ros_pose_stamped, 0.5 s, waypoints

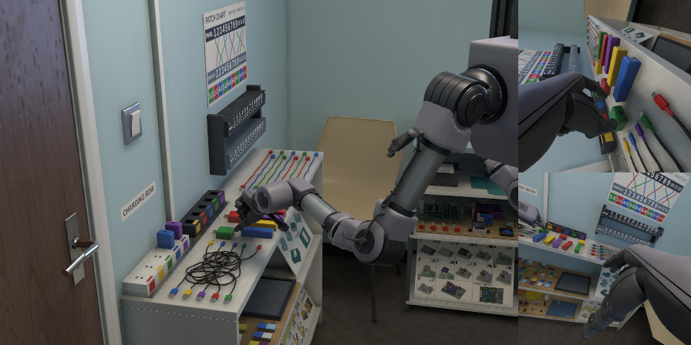R 497 -128 153, 8 40 -91, 86 44 26, 96, tips 15 -12 123, 26 105 124, 5 106 125, -16 106 122, -40 102 103. L 590 430 53, 56 47 -68, -68 73 -6, 16, tips 21 -34 125, 25 -96 125, 5 -34 76, -11 -33 67, -26 -32 61. Base. Camera -812 1231 785, 80 -50 -34, -54 -84 -3
right_pose: {position: {x: 0.4974, y: -0.1279, z: 0.1532}, orientation: {x: -0.491, y: -0.846, z: -0.195, w: 0.068}}
right_gripper: {position: 0.0960}
right_thumb: {thumb_x: 0.0150, thumb_y: -0.0121, thumb_z: 0.1231}
right_index: {index_x: 0.0259, index_y: 0.1055, index_z: 0.1244}
right_middle: {middle_x: 0.0050, middle_y: 0.1064, middle_z: 0.1253}
right_ring: {ring_x: -0.0161, ring_y: 0.1062, ring_z: 0.1217}
right_little: {little_x: -0.0397, little_y: 0.1020, little_z: 0.1032}
left_pose: {position: {x: 0.5901, y: 0.4298, z: 0.0533}, orientation: {x: -0.348, y: 0.848, z: 0.122, w: 0.380}}
left_gripper: {position: 0.0157}
left_thumb: {thumb_x: 0.0208, thumb_y: -0.0342, thumb_z: 0.1248}
left_index: {index_x: 0.0250, index_y: -0.0956, index_z: 0.1254}
left_middle: {middle_x: 0.0050, middle_y: -0.0342, middle_z: 0.0757}
left_ring: {ring_x: -0.0106, ring_y: -0.0327, ring_z: 0.0672}
left_little: {little_x: -0.0259, little_y: -0.0323, little_z: 0.0610}
base: {forward: 0.0000, left: 0.0000, turn_left: 0.000}

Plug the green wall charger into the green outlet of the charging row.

right_pose: {position: {x: 0.4977, y: -0.1278, z: 0.1532}, orientation: {x: -0.491, y: -0.846, z: -0.195, w: 0.068}}
right_thumb: {thumb_x: 0.0150, thumb_y: -0.0120, thumb_z: 0.1231}
right_index: {index_x: 0.0259, index_y: 0.1054, index_z: 0.1244}
right_ring: {ring_x: -0.0161, ring_y: 0.1062, ring_z: 0.1218}
left_pose: {position: {x: 0.6148, y: 0.4516, z: 0.0242}, orientation: {x: -0.345, y: 0.850, z: 0.120, w: 0.381}}
left_gripper: {position: 0.0161}
left_thumb: {thumb_x: 0.0210, thumb_y: -0.0344, thumb_z: 0.1245}
left_middle: {middle_x: 0.0050, middle_y: -0.0342, middle_z: 0.0758}
left_ring: {ring_x: -0.0102, ring_y: -0.0326, ring_z: 0.0675}
left_little: {little_x: -0.0261, little_y: -0.0319, little_z: 0.0618}
base: {forward: 0.0001, left: 0.0001, turn_left: 0.000}
